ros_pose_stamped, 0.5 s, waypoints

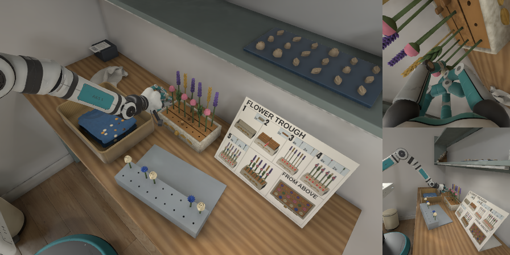R 834 103 174, 89 16 -44, -17 99 2, 25, tips 0 -15 148, -11 3 116, 14 19 146, -14 19 146, 21 7 90. Base. Camera 379 -506 847, 46 46 -76, 72 -69 2
pose: {position: {x: 0.8338, y: 0.1033, z: 0.1736}, orientation: {x: -0.065, y: 0.845, z: 0.054, w: 0.528}}
gripper: {position: 0.0253}
thumb: {thumb_x: 0.0000, thumb_y: -0.0146, thumb_z: 0.1484}
index: {index_x: -0.0108, index_y: 0.0034, index_z: 0.1158}
middle: {middle_x: 0.0139, middle_y: 0.0193, middle_z: 0.1459}
ring: {ring_x: -0.0137, ring_y: 0.0192, ring_z: 0.1458}
little: {little_x: 0.0206, little_y: 0.0066, little_z: 0.0903}
base: {forward: 0.0000, left: 0.0000, turn_left: 0.000}

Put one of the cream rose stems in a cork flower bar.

pose: {position: {x: 0.8318, y: 0.1054, z: 0.1513}, orientation: {x: -0.060, y: 0.846, z: 0.054, w: 0.527}}
gripper: {position: 0.0114}
thumb: {thumb_x: 0.0000, thumb_y: -0.0091, thumb_z: 0.1459}
index: {index_x: -0.0124, index_y: 0.0042, index_z: 0.1125}
middle: {middle_x: 0.0113, middle_y: 0.0157, middle_z: 0.1441}
ring: {ring_x: -0.0112, ring_y: 0.0155, ring_z: 0.1439}
little: {little_x: 0.0200, little_y: 0.0069, little_z: 0.0936}
base: {forward: 0.0002, left: 0.0001, turn_left: 0.000}
